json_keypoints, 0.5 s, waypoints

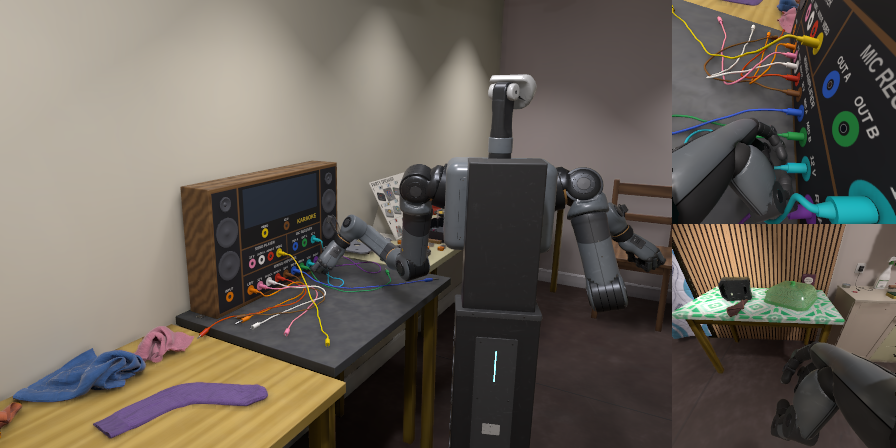R 309 -498 136, 48 -24 -84, -61 -78 -13, 10, tips 17 28 107, 26 65 109, 6 44 75, -13 40 67. L 410 616 41, 48 61 -63, 86 -16 49, 10, tips 18 -28 107, 26 -64 109, 6 -44 75, -13 -40 67. Base. Camera -1494 157 702, 95 19 -25, 19 -98 -1
{"right": {"points": [250.3, -469.3, 236.8, 317.8, -486.2, 137.9, 299.2, -509.7, 133.9], "thumb": [16.9, 27.6, 107.4], "index": [25.6, 65.0, 108.9], "middle": [5.6, 43.7, 75.1], "ring": [-13.1, 40.3, 67.0]}, "left": {"points": [353.0, 542.4, 116.9, 422.9, 613.6, 48.6, 397.5, 618.4, 34.0], "thumb": [17.6, -27.7, 107.5], "index": [25.5, -64.3, 109.0], "middle": [5.6, -43.6, 75.1], "ring": [-13.1, -40.4, 66.7]}, "base": [0.0, 0.0, 0.000]}

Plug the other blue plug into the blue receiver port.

{"right": {"points": [250.8, -468.5, 237.3, 318.2, -485.5, 138.3, 299.7, -509.0, 134.3], "thumb": [17.6, 27.3, 107.6], "index": [25.9, 65.2, 108.9], "middle": [5.6, 44.3, 75.3], "ring": [-13.1, 40.0, 67.7]}, "left": {"points": [352.3, 543.5, 112.0, 418.6, 615.0, 41.4, 401.2, 618.3, 31.3], "thumb": [17.6, -32.9, 108.0], "index": [25.1, -55.0, 108.7], "middle": [5.6, -43.5, 75.5], "ring": [-13.1, -40.4, 67.3]}}
